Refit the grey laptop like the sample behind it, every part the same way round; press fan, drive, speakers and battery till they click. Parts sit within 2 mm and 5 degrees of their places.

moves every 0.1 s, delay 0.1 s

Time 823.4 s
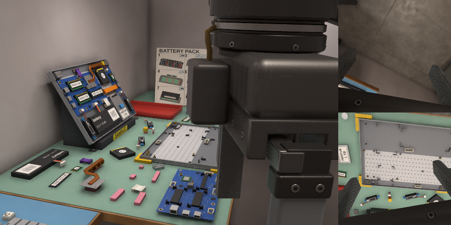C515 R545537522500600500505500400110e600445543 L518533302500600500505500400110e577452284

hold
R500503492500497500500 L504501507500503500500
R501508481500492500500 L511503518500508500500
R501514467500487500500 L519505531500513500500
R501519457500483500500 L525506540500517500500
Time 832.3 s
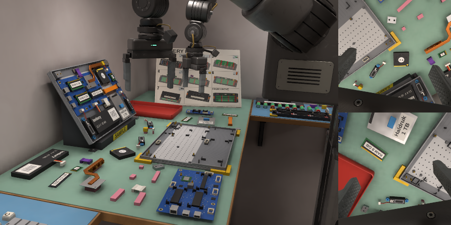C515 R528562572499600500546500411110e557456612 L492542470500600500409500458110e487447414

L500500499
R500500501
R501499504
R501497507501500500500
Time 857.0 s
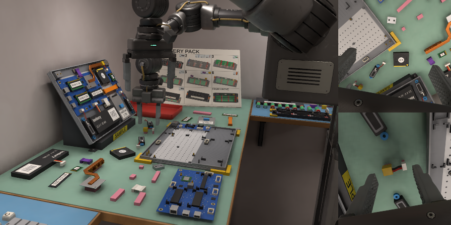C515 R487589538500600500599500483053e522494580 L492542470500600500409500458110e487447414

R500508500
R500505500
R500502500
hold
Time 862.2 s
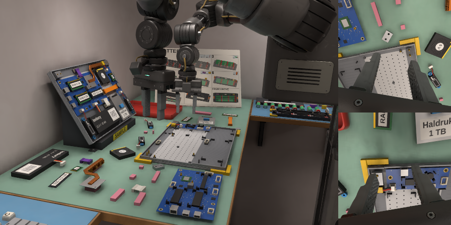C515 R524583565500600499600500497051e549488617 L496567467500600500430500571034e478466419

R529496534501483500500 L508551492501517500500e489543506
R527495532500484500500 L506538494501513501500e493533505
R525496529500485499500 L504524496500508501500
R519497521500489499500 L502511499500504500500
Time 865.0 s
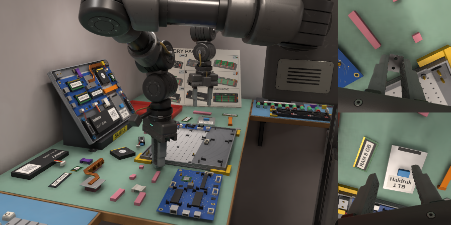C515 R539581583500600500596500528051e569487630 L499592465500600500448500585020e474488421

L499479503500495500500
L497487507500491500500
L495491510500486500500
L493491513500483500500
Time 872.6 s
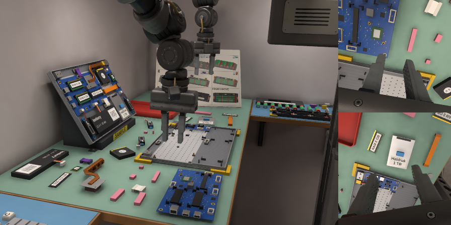C515 R539549583500600500596500528051e569455630 L510573446500600500403500525029e476476403

L524524455e521536446
L523523458500499500500
L521520462
L515514472
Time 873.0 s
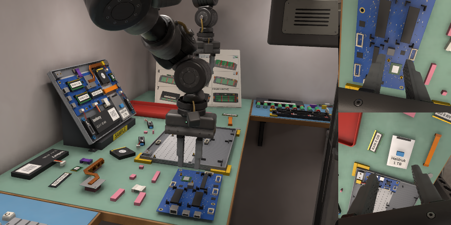C515 R539548583500600500596500528051e569455630 L520583429500600500403500524029e485488383

L509509482
L504504492
hold
hold
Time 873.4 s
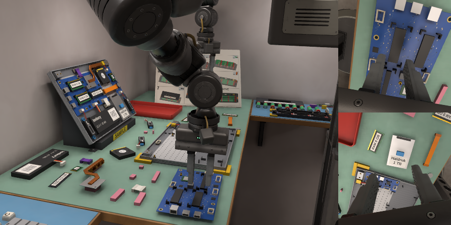C515 R539548583500600500596500528051e569455630 L523586423500600500403500524029e489490377

hold
hold
L500509501
L500518502
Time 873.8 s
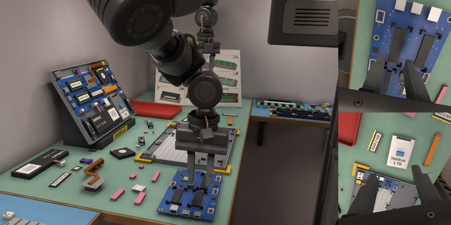C515 R539548583500600500596500528051e569455629 L523587423500600500403500524029e489491377

L501520501
L500516501
L500511500
L500507500
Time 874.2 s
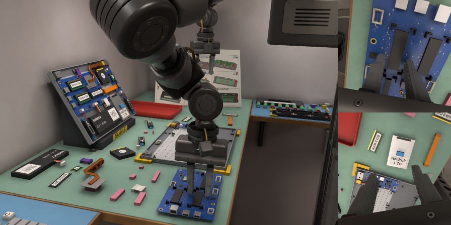C515 R539548583500600500596500528051e569455629 L523594423500600500403500524029e491496376

hold
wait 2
L500500500500500500482
hold
hold
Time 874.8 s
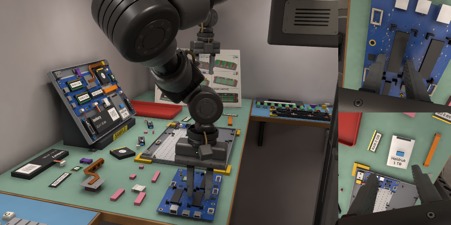C515 R539548583500600500596500528051e569455629 L523594423500600500403500524024e492496376

hold
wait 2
L500498500
L500494500
L500487500
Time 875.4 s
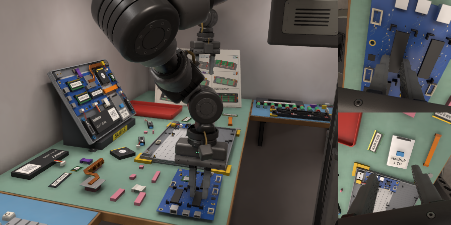C515 R539548583500600500596500528051e569455629 L523594423500600500403500524018e491496376

L500481500
L500477508
L499477521e477487538
L498483537
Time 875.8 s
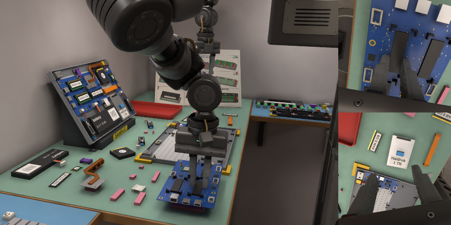C515 R539548583500600500596500528051e569455629 L523586426500600500403500524018e486491382

L496491551499501500500
L496497559
L496499561500501500500
L497499559501501500500
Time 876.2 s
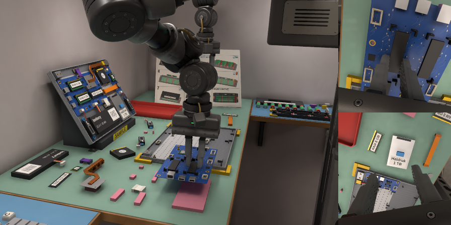C515 R539549584500600500596500528051e569455629 L521584448500600499403500525018e478491412

L497499559
L496499559501501500500e502495556
L495499560e506495554
L496501558e508497548
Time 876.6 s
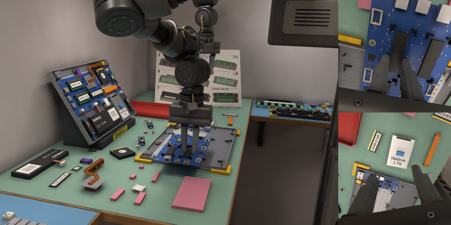C515 R539548583500600500596500528051e569455629 L519584471500600500403500526018e478489434

L497506554501501500500e511502543
L497509543
L498507530
L499504517
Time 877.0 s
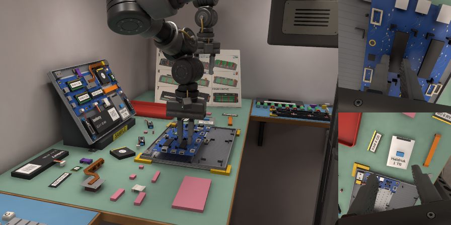C515 R539549584500600500596500528051e569455629 L518587489500600500404500527018e481491448

hold
hold
hold
L500506500
L500511500499501501500
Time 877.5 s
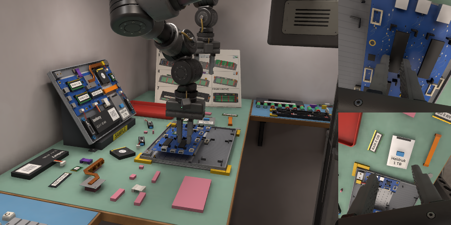C515 R539548583500600500596500528051e569455629 L518587491500600500404500527018e482492449

L500512500
L500509500
L500506500
L500504500
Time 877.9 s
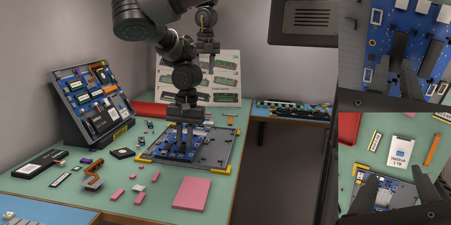C515 R539548583500600500596500528051e569455630 L517592491500600499404500527018e483495450

L500504499
L500504499
hold
hold
